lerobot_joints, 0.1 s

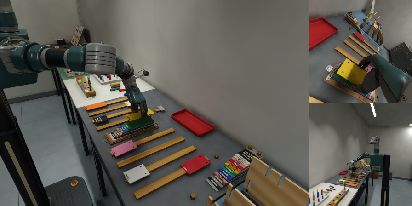R joints 96 50 -119 105 -113 98 -31, 492 -297 99, 0 -1 -100, -1 -100 1, 56, tips 15 10 125, 24 81 125, 6 81 126, -10 41 63, -22 39 57. Torso joints 762. Base. Camera 119 -1028 598, 47 75 -47, 85 -53 0
{"j1.pos": 96.5, "j2.pos": 49.7, "j3.pos": -119.4, "j4.pos": 105.3, "j5.pos": -112.8, "j6.pos": 97.6, "j7.pos": -31.2, "grip.pos": 59, "thumb_x.pos": 15.4, "thumb_y.pos": 9.8, "thumb_z.pos": 124.7, "index_x.pos": 23.8, "index_y.pos": 81.0, "index_z.pos": 125.3, "middle_x.pos": 6.0, "middle_y.pos": 81.0, "middle_z.pos": 125.7, "ring_x.pos": -10.2, "ring_y.pos": 40.6, "ring_z.pos": 63.2, "little_x.pos": -21.6, "little_y.pos": 39.4, "little_z.pos": 57.3, "t1.pos": 762.2, "forward.pos": 0.0, "left.pos": 0.0, "turn_left.pos": 0.0}

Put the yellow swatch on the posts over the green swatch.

{"j1.pos": 95.9, "j2.pos": 49.6, "j3.pos": -119.6, "j4.pos": 105.1, "j5.pos": -113.3, "j6.pos": 97.1, "j7.pos": -30.9, "grip.pos": 56, "thumb_x.pos": 15.4, "thumb_y.pos": 11.7, "thumb_z.pos": 124.7, "index_x.pos": 23.7, "index_y.pos": 80.3, "index_z.pos": 125.3, "middle_x.pos": 6.0, "middle_y.pos": 80.0, "middle_z.pos": 125.5, "ring_x.pos": -10.3, "ring_y.pos": 40.8, "ring_z.pos": 63.0, "little_x.pos": -21.3, "little_y.pos": 39.4, "little_z.pos": 57.2, "t1.pos": 762.2, "forward.pos": 0.0, "left.pos": 0.0, "turn_left.pos": 0.0}
